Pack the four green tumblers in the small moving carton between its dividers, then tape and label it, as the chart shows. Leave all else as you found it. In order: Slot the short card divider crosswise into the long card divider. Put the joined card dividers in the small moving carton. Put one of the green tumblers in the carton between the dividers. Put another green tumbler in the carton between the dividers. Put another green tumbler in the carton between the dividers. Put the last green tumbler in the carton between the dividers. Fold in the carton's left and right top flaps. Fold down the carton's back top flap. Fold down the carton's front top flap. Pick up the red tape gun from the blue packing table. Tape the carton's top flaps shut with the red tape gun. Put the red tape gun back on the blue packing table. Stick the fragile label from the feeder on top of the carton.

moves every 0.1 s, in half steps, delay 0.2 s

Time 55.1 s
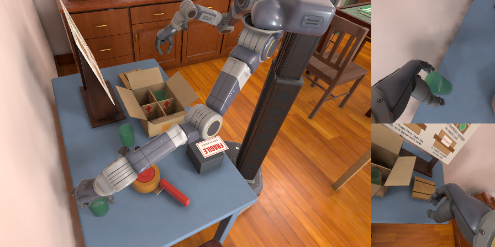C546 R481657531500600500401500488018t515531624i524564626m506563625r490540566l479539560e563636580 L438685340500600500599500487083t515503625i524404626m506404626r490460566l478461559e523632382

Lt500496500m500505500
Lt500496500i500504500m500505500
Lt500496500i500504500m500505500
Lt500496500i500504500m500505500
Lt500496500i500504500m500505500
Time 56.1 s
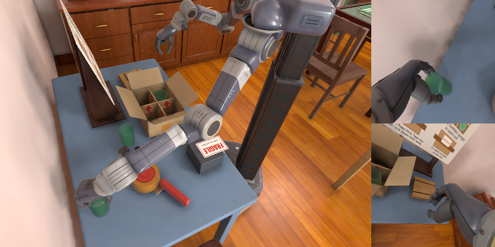C546 R481657531500600500401500488018t515531624i524564626m506563625r490540566l479539560e563636580 L438685340500600500599500487061t515492625i523416626m506415625r490460566l478461559e523632382

L502498502t500498500i500501500m500502500
Lt501492499i500503499m500505499r500499498l501500499
Lt501485499i500505500m500507499r500500497l501500497
Lt501485499i500506500r500500497
Lt501485499i499509500m500508499r500500497l501500497
Li499509499r500500497
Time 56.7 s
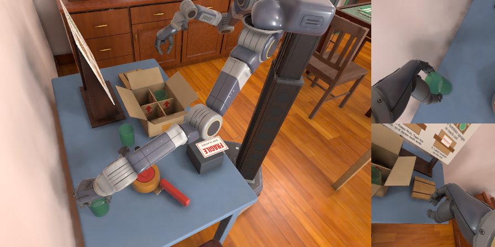C546 R481657531500600500401500488018t515531624i524564626m506563625r490540566l479539560e563636580 L438685340500600500599500487058t515490624i524417625m506416625r490460564l479461558e523632382

Lr500500497l500500498
Lr500500497l500500498
hold
L502490500r500499497l500499498
L502460500
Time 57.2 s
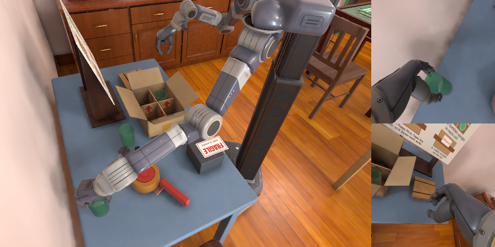C546 R481657531500600500401500488018t515531624i524564626m506563625r490540566l479539560e563636580 L438685340500600500599500487057t515489624i524418625m506417625r490460560l479461554e523632382

L505424503
L517412516r500499499l500499498e517508495
L532420531
L550440552
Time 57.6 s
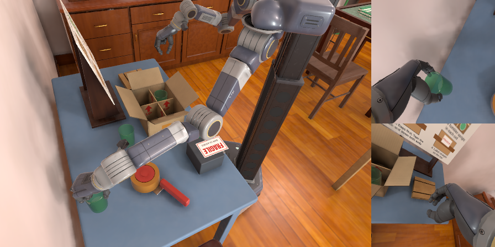C546 R481657531500600500401500488018t515531624i524564626m506563625r490540566l479539560e563636580 L439673341499600500599500487057t515489625i524418625m506417625r490459557l478459552e525633382

L563456569r499499499l500499500
L561462580
L552458583
L539450586
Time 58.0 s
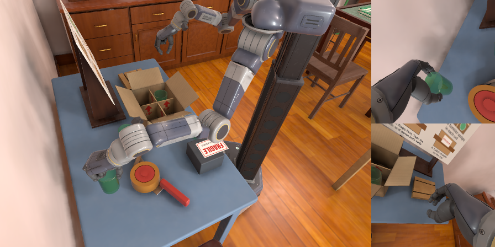C546 R481657531500600500401500488018t515531624i524564626m506563625r490540566l479539560e563636580 L450663352499600499599501487057t515489625i524418625m506417625r490458556l478458551e532641386

L528446588
L524444589
L521448584
L514468552
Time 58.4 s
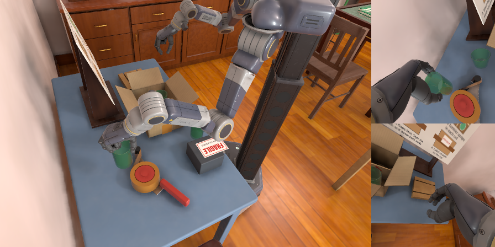C546 R481657531500600500401500488018t515531624i524564626m506563625r490540566l479539560e563636580 L458652371499600499599501487057t515489625i524418625m506417625r489458556l478458551e537647394

L506488518
hold
hold
L500498500502500500500
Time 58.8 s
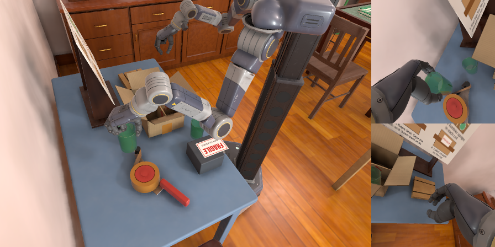C546 R481657531500600500401500488018t515531624i524564626m506563625r490540566l479539560e563636580 L460647380500600499599500487057t515489625i524418625m506417625r489458556l478458551e536648396

hold
L502498500 B499497503
B496489511
B493477522
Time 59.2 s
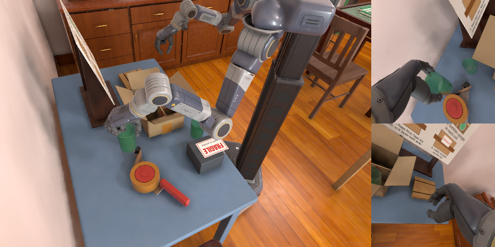C546 R481657531500600500401500488018t515531624i524564626m506563625r490540566l479539560e563636580 L460647380500600500599500487057t515489625i524418625m506417625r489458556l478458551e536648396

B490465534
B488455543
B486448550
B484443556
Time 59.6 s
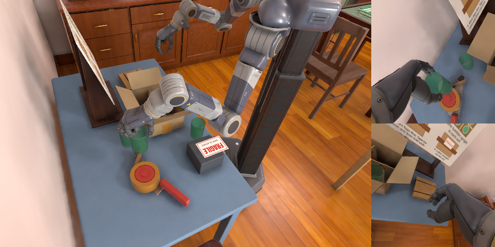C546 R482657532500600500402500480018t515531624i524564626m506563625r490540566l479539560e561636587 L473647380500600501600500495057t515489625i524418625m506417625r489458556l478458551e545648402

B484440559
B484439559
B485442557
B486446553
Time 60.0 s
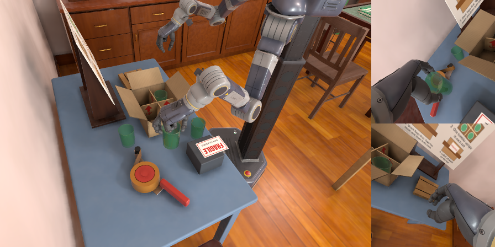C546 R483657538500600500407500463018t515531624i524564626m506563625r490540566l479539560e551636605 L500647387499600500599500512057t515489625i524418625m506417625r489458556l478458551e567648419

B487453546
B489462537
B492473527
B496485516
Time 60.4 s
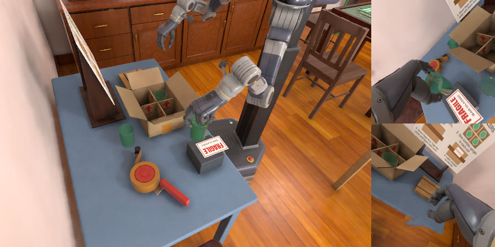C546 R483657544500600500414500448018t515531624i524564626m506563625r490540566l479539560e537636622 L525646398499600500596501529057t515489625i524418625m506417625r489458556l478458551e588648443

hold
hold
hold
hold
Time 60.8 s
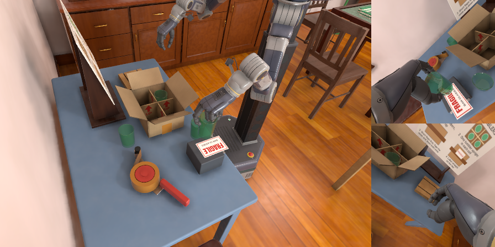C546 R482657544500600500416500446018t515531624i524564626m506563625r490540566l479539560e534636624 L529647399499600500595500531057t515489625i524418625m506417625r489458556l478458551e591648447

hold
Lt500485498r500499500
hold
hold
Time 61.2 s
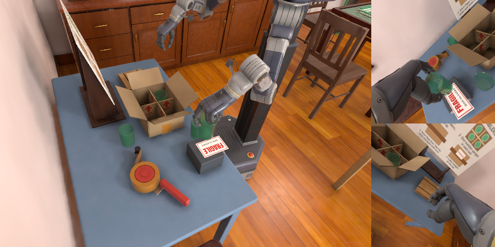C546 R483657544500600500416500446018t515531624i524564626m506563625r490540566l479539560e535636624 L529647399499600500595500531057t515489625i524418625m506417625r489458556l478458551e591648446

hold
hold
L508468522500512500500
L510444547500522500500
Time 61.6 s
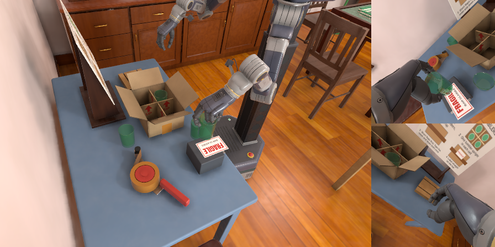C546 R483657544500600500416500446018t515531624i524564626m506563625r490540566l479539560e535636624 L529647399500600500595500531057t515489624i524418625m506417625r490457556l478458551e591648447

L515458573500520500500
L517484594500516500500
L503496603500516500500
L483498601500516500500
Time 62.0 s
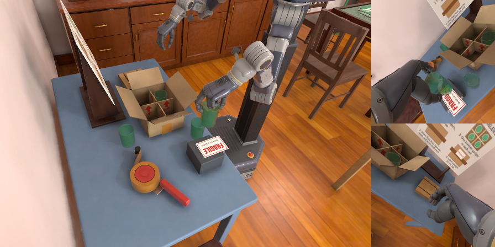C546 R483657544500600500416500446018t515531624i524564626m506563625r490540566l479539560e535636624 L531639413500600500598501517057t514489624i524418625m506417625r490457556l478458551e590649448

L457498587502518500500
L434498572502520500500
L418498558500520500500
L414500551500520500500
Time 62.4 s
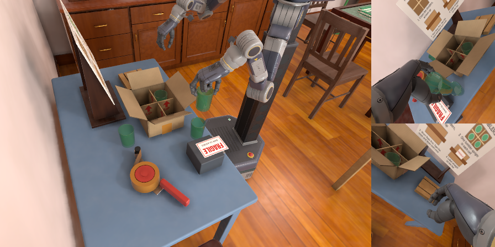C546 R483657544500600500416500446018t515531624i524564626m506563625r490540566l479539560e535636624 L525639431499600500600501506057t514489624i524418625m506417625r490457556l478458551e589651452

L412498549500518500500
L410498548500518502500
L410496548500518502500
L412496549502518502500t502485499
